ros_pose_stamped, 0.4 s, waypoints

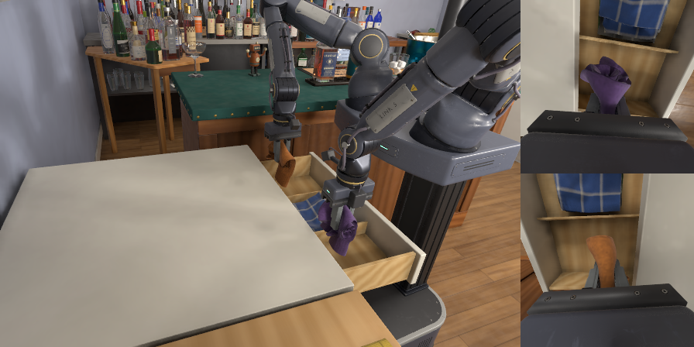R 347 -198 801, 0 3 -100, 100 -1 0, 21. L 371 167 801, 0 -4 -100, -100 1 0, 21. Base. Camera 837 680 1301, -37 -79 -49, -91 41 4
right_pose: {position: {x: 0.3469, y: -0.1978, z: 0.8014}, orientation: {x: -0.712, y: -0.702, z: -0.012, w: 0.012}}
right_gripper: {position: 0.0205}
left_pose: {position: {x: 0.3709, y: 0.1666, z: 0.8009}, orientation: {x: 0.702, y: -0.712, z: 0.014, w: 0.014}}
left_gripper: {position: 0.0206}
base: {forward: 0.0000, left: 0.0000, turn_left: 0.000}

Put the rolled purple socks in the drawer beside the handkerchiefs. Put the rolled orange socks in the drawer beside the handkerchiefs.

right_pose: {position: {x: 0.3442, y: -0.1978, z: 0.7552}, orientation: {x: -0.712, y: -0.702, z: -0.012, w: 0.012}}
right_gripper: {position: 0.0183}
left_pose: {position: {x: 0.3674, y: 0.1668, z: 0.7548}, orientation: {x: 0.702, y: -0.712, z: 0.014, w: 0.013}}
left_gripper: {position: 0.0183}
base: {forward: -0.0002, left: 0.0000, turn_left: 0.000}
